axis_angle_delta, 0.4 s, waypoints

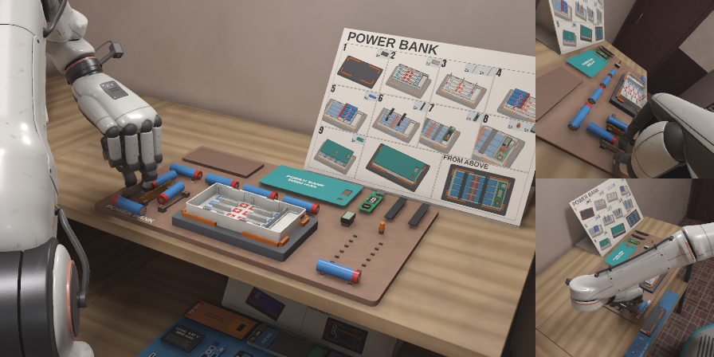R 585 180 37, -2 -7 -100, -25 -97 8, 2, tips 21 49 177, 22 84 178, 9 62 105, -14 57 94, -30 56 85. Camera -298 -366 527, 86 29 -43, 34 -94 4

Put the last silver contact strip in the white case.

position: 0.0 0.0 -0.2; rotation: 0.64 -0.70 0.31 0.1; gripper: 0.0; thumb: 0.1 0.5 0.0; index: 0.1 -0.6 0.0; middle: 0.0 0.0 0.0; ring: 0.0 0.0 0.0; little: 0.0 0.0 0.0
